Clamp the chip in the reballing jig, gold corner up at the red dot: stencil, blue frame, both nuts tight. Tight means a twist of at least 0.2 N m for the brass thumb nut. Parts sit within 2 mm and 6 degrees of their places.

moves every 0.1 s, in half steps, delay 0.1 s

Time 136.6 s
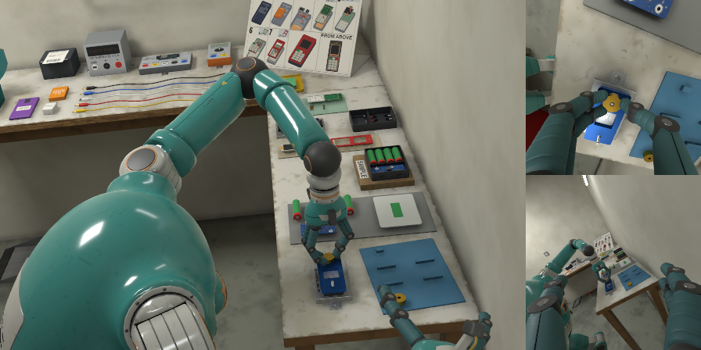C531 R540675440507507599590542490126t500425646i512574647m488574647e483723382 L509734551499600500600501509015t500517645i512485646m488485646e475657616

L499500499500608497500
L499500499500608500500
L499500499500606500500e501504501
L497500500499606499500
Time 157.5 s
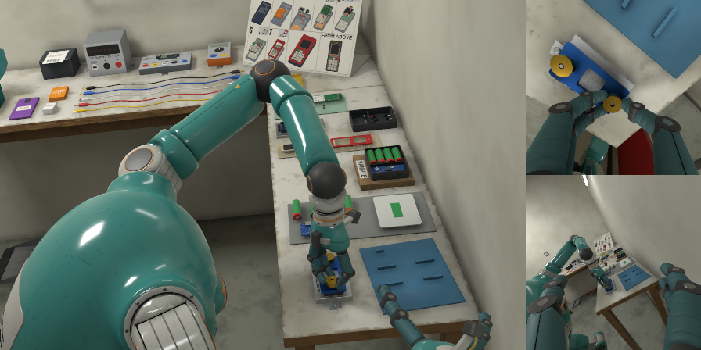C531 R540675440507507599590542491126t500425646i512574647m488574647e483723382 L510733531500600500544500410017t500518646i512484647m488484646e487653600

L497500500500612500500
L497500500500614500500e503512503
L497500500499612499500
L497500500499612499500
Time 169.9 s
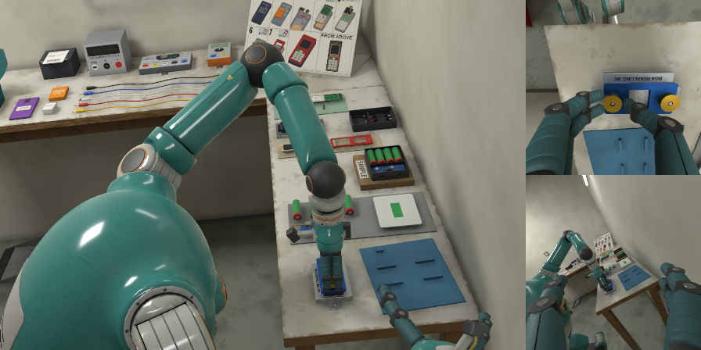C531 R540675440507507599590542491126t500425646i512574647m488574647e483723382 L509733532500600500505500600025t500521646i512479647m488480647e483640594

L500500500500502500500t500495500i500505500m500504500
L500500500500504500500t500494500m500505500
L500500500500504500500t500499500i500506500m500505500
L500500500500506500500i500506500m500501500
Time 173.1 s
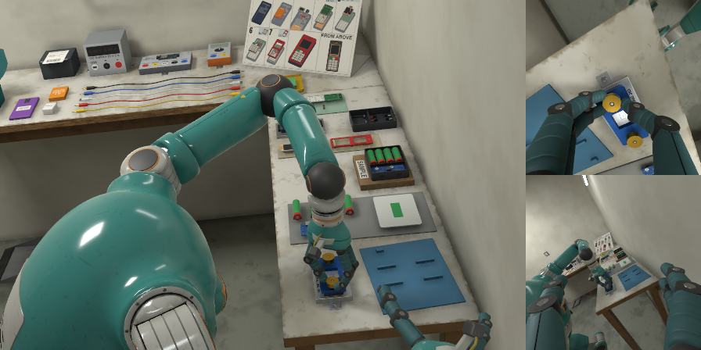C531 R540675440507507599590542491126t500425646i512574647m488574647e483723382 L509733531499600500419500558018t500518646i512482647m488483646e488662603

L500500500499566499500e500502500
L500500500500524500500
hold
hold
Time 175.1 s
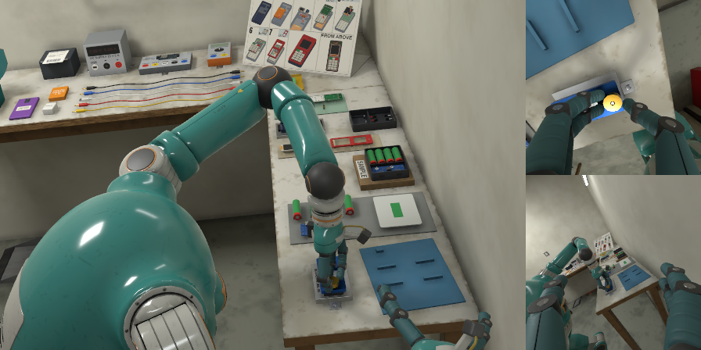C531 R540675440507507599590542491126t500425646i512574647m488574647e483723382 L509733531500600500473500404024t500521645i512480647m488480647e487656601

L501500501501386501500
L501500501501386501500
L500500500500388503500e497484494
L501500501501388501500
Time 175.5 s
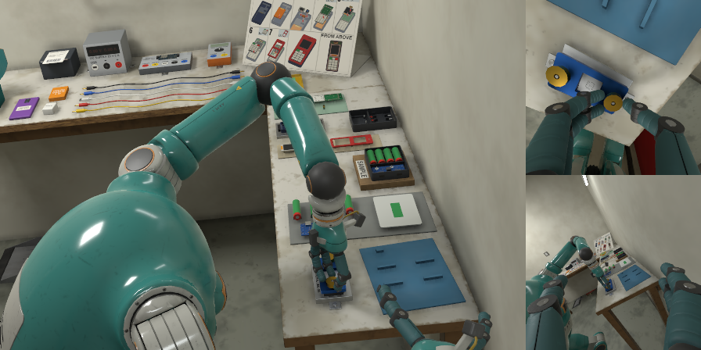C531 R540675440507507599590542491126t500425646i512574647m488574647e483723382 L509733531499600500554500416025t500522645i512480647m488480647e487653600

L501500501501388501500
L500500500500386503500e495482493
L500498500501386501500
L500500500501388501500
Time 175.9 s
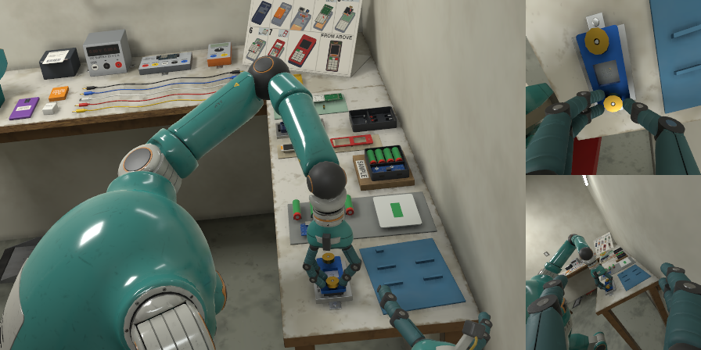C531 R540675440507507599590542491126t500425646i512574647m488574647e483723382 L509733531499600500599501485025t500522645i512480647m488480647e486649599

L500500500501388501500e495478490
L500500503500388503500
L500498500499388501500
L500500500501386501500
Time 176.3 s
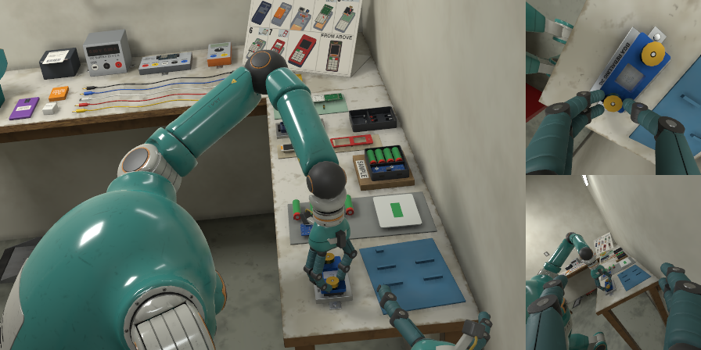C531 R540675440507507599590542491126t500425646i512574647m488574647e483723382 L509733532499600500577501564025t500522645i512480647m488480647e485645596

L499500501501388501500e493474483
L500500500500396503500
L499500499500434503500
L500500500500476500500
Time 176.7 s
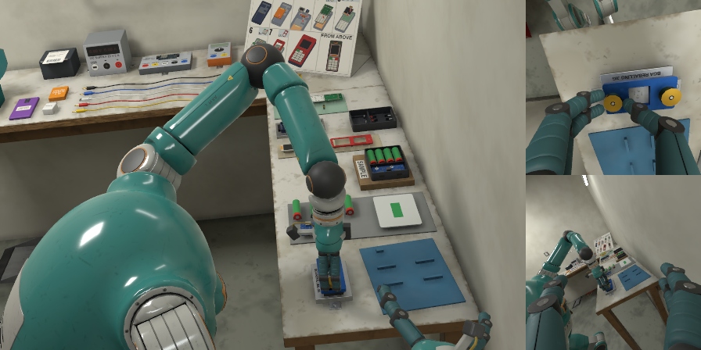C531 R540675440507507599590542491126t500425646i512574647m488574647e483723382 L509733532499600500509500600025t500522645i512480647m488480647e484640594

hold
hold
Lt500496500i500505500m500504500
L500500500500502500500m500505500
L500500500500504500500t500498500i500506500m500505500
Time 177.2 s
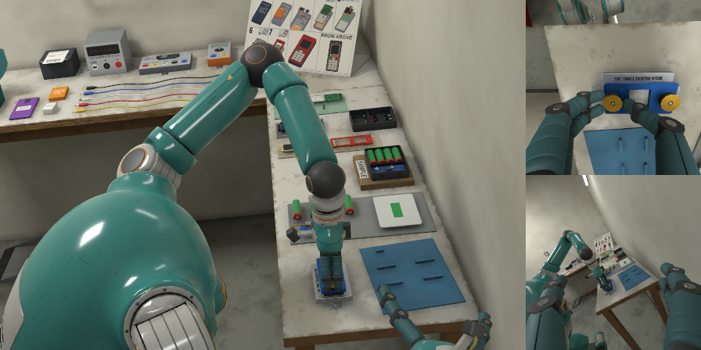C531 R540675440507507599590542491126t500425646i512574647m488574647e483723382 L509733532500600500505500600024t500521645i512480647m488480647e483640594

L500500500500508500500t500501500i500501500m500505500
L500500500500520500500t500490496i500507497m500507497
L500502500500536500500t500480492i500515494m500513495
L500502500500564500500t500472487i500521491m500518492
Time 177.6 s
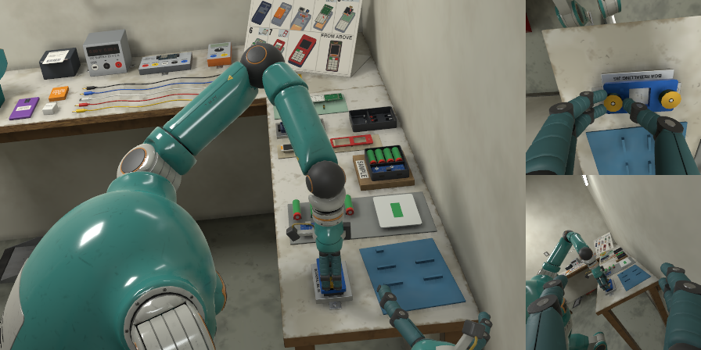C531 R540675440507507599590542491126t500425646i512574647m488574647e483723382 L509733531500600500513500599020t500521645i512483647m488484647e484640594

L500500500500592497500e505516510
L500500500500604497500i500521491m500518492
L500500500499608499500
L500500500499608499500e503518508
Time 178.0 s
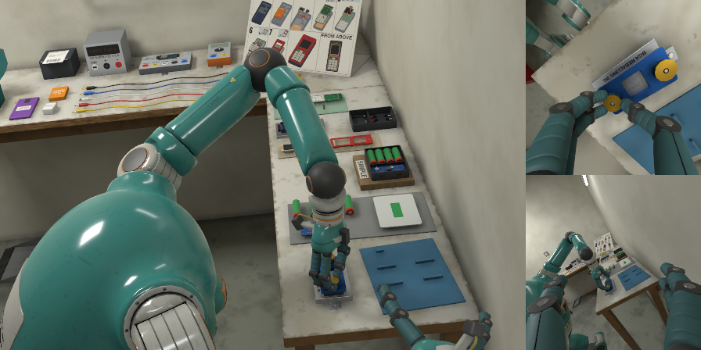C531 R540675440507507599590542490126t500425646i512574647m488574647e483723382 L510733532500600500568500573016t500518645i512484647m488485646e485644596

L500500500500608497500
L499500499500608497500
L499500499499608499500
L499500499499606499500e503514506
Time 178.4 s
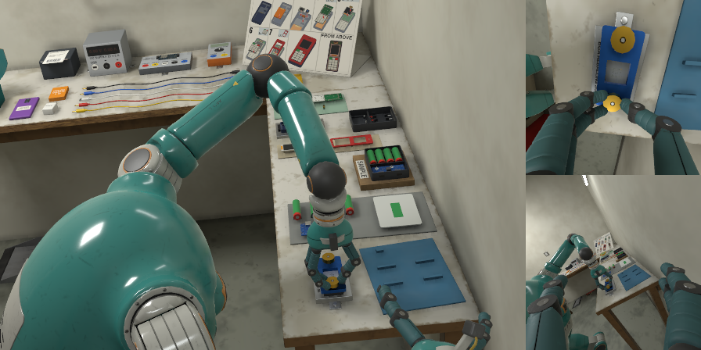C531 R540675440507507599590542491126t500425646i512574647m488574647e483723382 L510733531500600500600500501016t500518645i512484646m488485646e486649598

L499500499500606497500
L499500499500608497500
L499500499499608499500e503514506
L499500501499608499500
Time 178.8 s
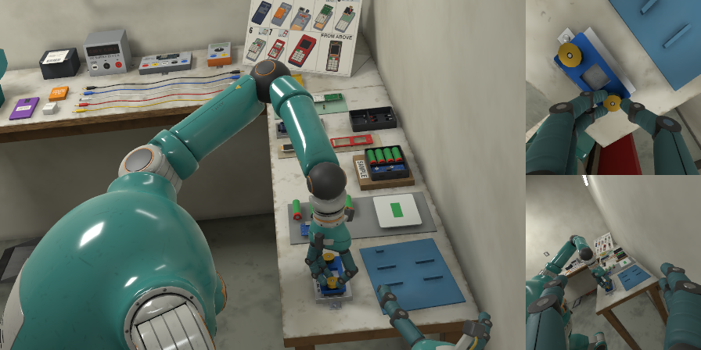C531 R540675440507507599590542491126t500425646i512574647m488574647e483723382 L509733531499600500563500422016t500518645i512484646m488486646e487653600

L499500501500608497500
L499500501499608499500e502512504
L499500501499606499500
L499502501499606499500
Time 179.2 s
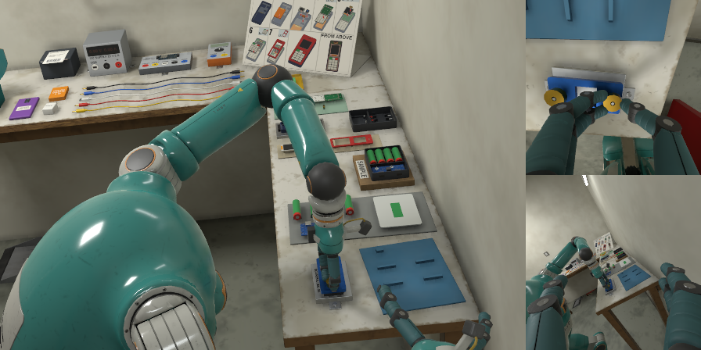C531 R540675440507507599590542490126t500425646i512574647m488574647e483723382 L509733531499600500487500401016t500518645i512484646m488486646e487656601

L499500501499608499500e500512506
L499500501499608499500
L499502501499608499500
L499502501499608499500e500512506
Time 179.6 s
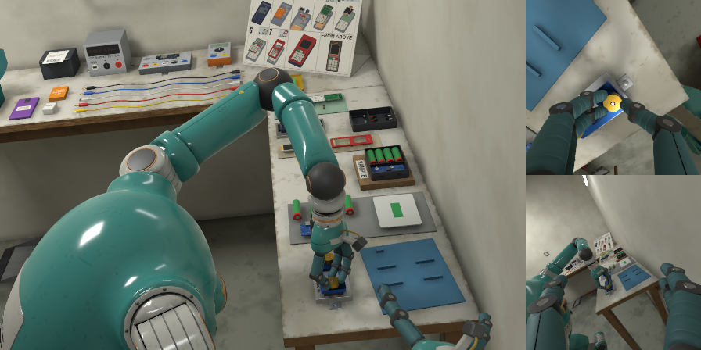C531 R540675440507507599590542491126t500425646i512574647m488574647e483723382 L509734531500600500426500433015t500518645i512484646m488486646e487658602

L499500501499600499500
L499500501500562500500
L500500500500522500500
hold
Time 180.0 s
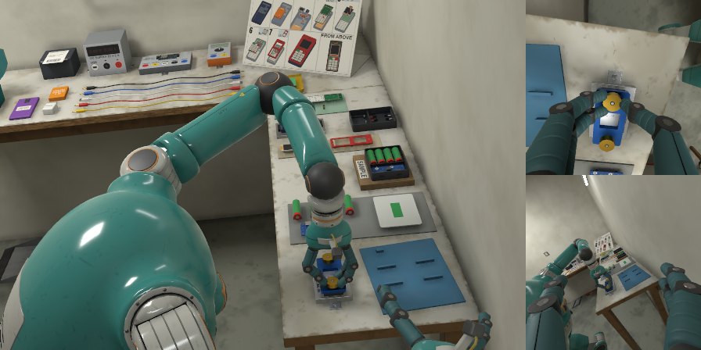C531 R540675440507507599590542491126t500425646i512574647m488574647e483723382 L509734531500600500400500494015t500517645i512484646m488486646e488661603

hold
L499500499500524500500
L500500500500548500500
L500500500500556500500t500476488i500522490m500516493e501502499
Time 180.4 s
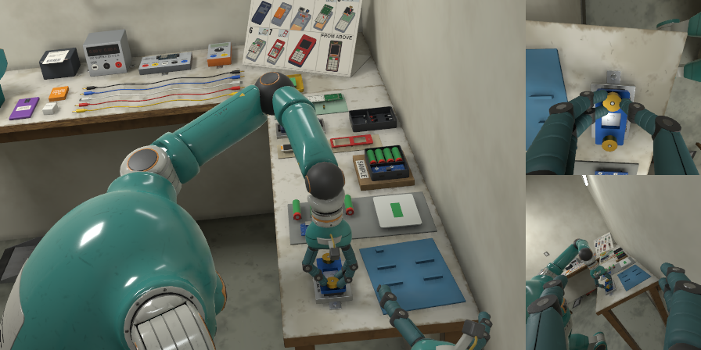C531 R540675440507507599590542491126t500425646i512574647m488574647e483723382 L509734531500600500400500507014t500517645i512484646m488486646e488661603

L500500500500552500500
L499500499500534500500
hold
hold
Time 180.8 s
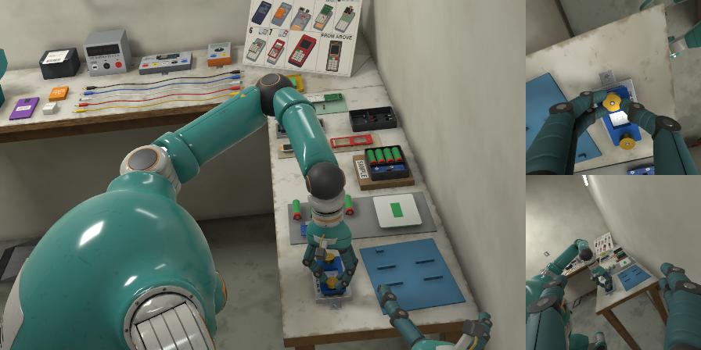C531 R540675440507507599590542490126t500425646i512574647m488574647e483723382 L509734532500600500406500535014t500517645i512484646m488487645e488662603

L499500499500524500500
L499500499500548500500
L499500499500556500500
L499500499500552500500e500504503
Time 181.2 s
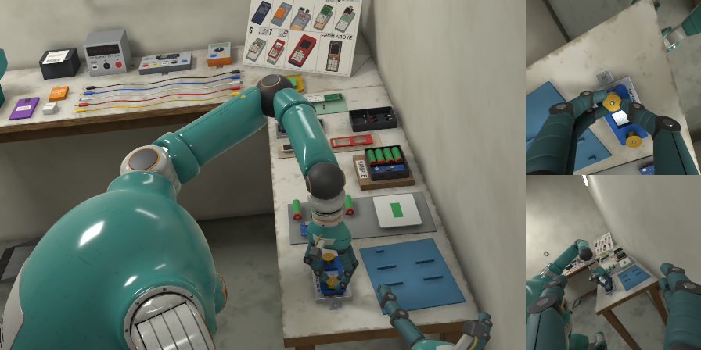C531 R541675440507507599590542490126t500425646i512574647m488574647e483723382 L509734532500600500414500551014t500517645i512484646m488487645e488662603

L499500499499534501500
hold
L497500497500504500500i500524489m500514494
hold
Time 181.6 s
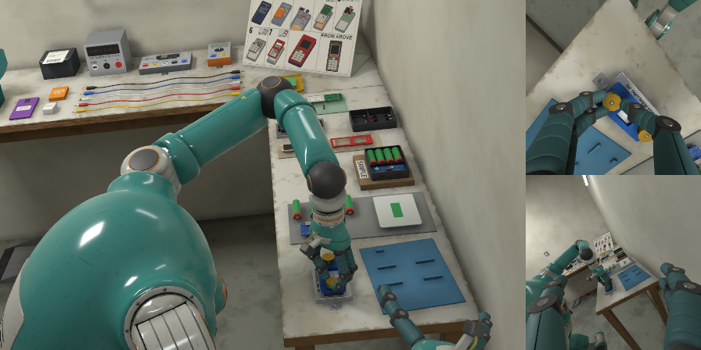C531 R541675440507507599590542490126t500425646i512574647m488574647e483723382 L509734532499600500429500570014t500517645i512483647m488487645e488663603

L497500497500504500500
L497500497500520500500
L497500497500536500500
L497500497500542500500
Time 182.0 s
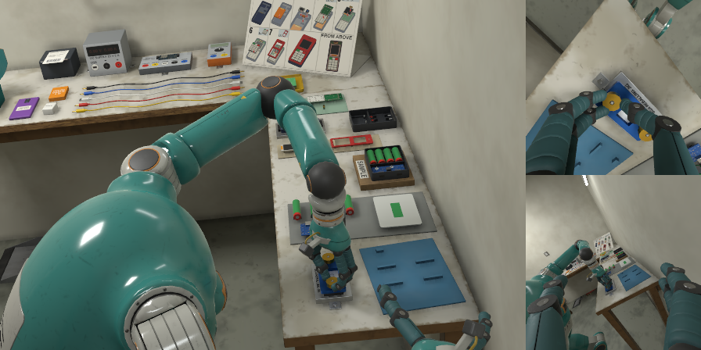C531 R541675440507507599590542490126t500425646i512574647m488574647e483723382 L509734532500600500436500576014t500517645i512483647m488487645e488664603

L497500497500540500500e500498500
L496500496499528501500m500512495
L493500496
Li500526488m500508496
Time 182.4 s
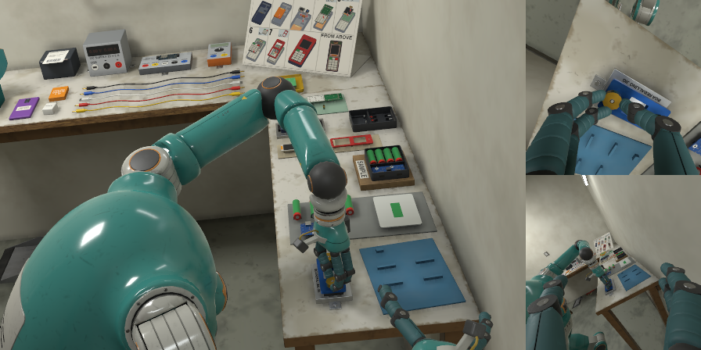C531 R541675440507507599590542490126t500425646i512574647m488574647e483723382 L510734532500600500455500589012t500516644i512482647m488491644e488664604

L493500496500500500500
hold
hold
Lt500482492i500520492m500506498
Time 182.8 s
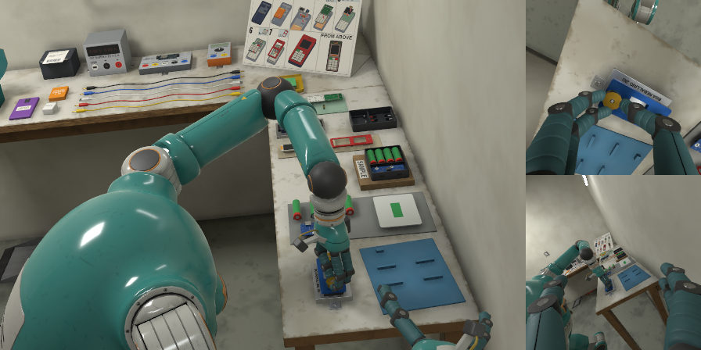C531 R541675440507507599590542490126t500425646i512574647m488574647e483723382 L510734532500600500455500589014t500517645i512481647m488490645e488664604

Lt500494498i500507498m500502499
L491498498t500501500i500499500m500499500
L493494496t500502500i500498500m500498500
L493488496t500503500i500498500m500497500
L493482496t500504500i500497500m500496500
L493472496t500513500i500489499m500483500
L497468500t500521501i500482500m500471500
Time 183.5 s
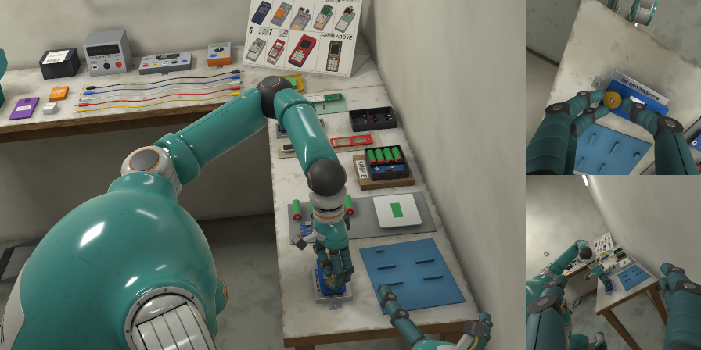C531 R540675440507507599590542491126t500425646i512574647m488574647e483723382 L509731532500600500455500589022t500521645i512478647m488485645e487662603

L503460506498494496500t500526501i500476500m500468501
L506456508497486489500t500528501i500473500m500469501
L508452512493478481500t500527500i500472500m500475501
L512452519487472475500t500529499i500472499m500474500e459470536
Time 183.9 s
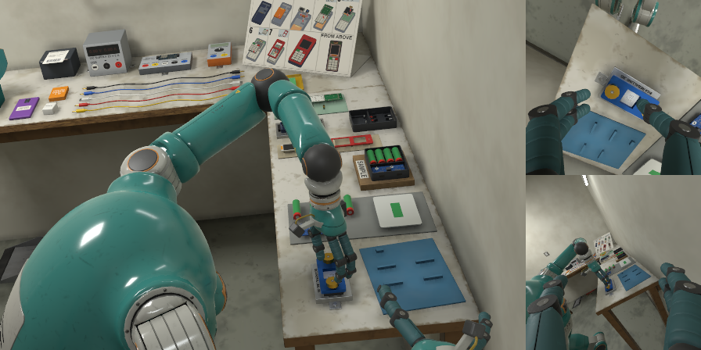C531 R540675440507507599590542491126t500425646i512574647m488574647e483723382 L510722533506600498449505586082t500550646i512452647m488451647e483657607

L517450523483466468500t500518500i500483500m500479499
L518450527478460464500i500488499
L520452529475458464500t500505499
L520454529471458466500
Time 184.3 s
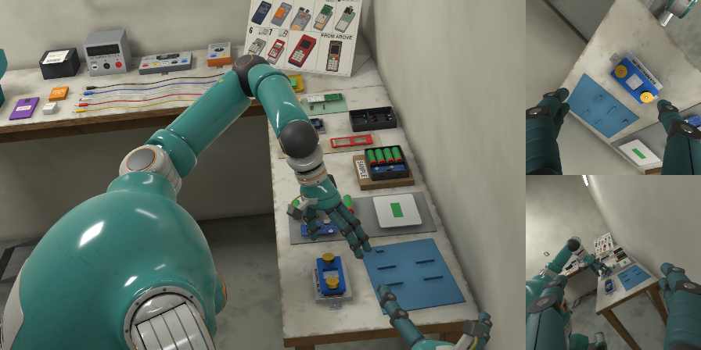C531 R540675440507507599590542491126t500425646i512574647m488574647e483723382 L514711538532594489432531567126t500573646i512428647m488427646e471653618

L520460529469462466500t500502499i500499500
L518466527467464468500
L514472523470470473500
L512478519475478480500
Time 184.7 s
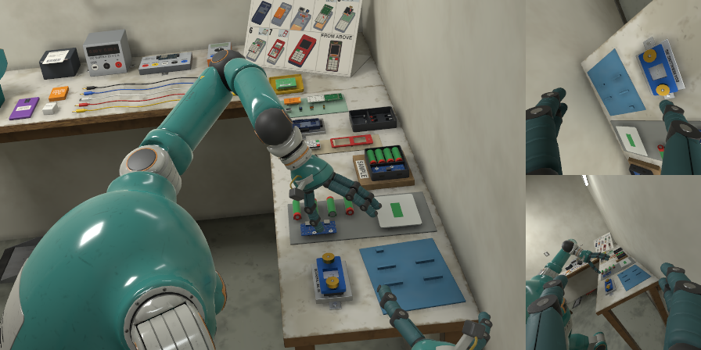C531 R540675440507507599590542491126t500425646i512574647m488574647e483723382 L519702544558579481429561536126t500575645i512426647m488426646e459655627

L511486512482486487500
L505492507490492491500
L503496503496496496500
hold
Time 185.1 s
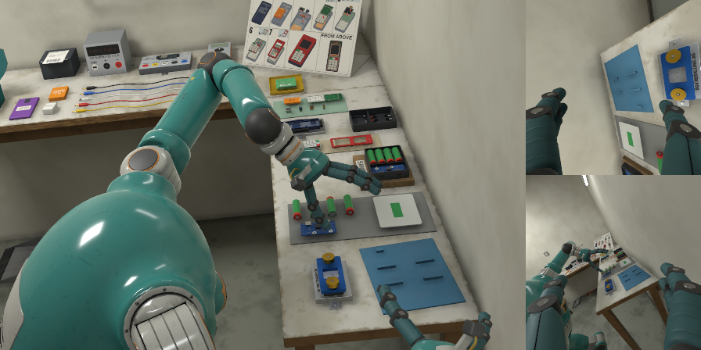C531 R540675440507507599590542491126t500425646i512574647m488574647e483723382 L521699546568571479433571521126t500575645i512426647m488426646e455656629

hold
hold
hold
hold
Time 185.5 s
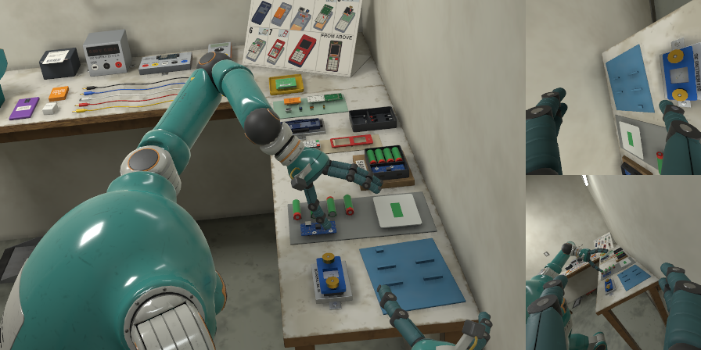C531 R540675440507507599590542491126t500425646i512574647m488574647e483723382 L521699546567571479432571521126t500575645i512426647m488426646e455656629

hold
hold
hold
hold
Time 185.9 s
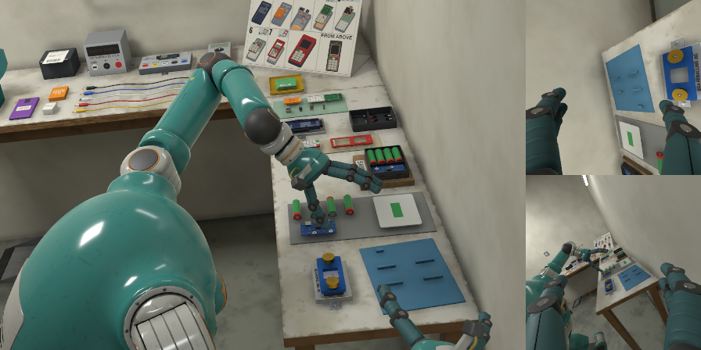C531 R540675440507507599590542490126t500425646i512574647m488574647e483723382 L521699546567571479432571521126t500575645i512426647m488426646e455656629

done
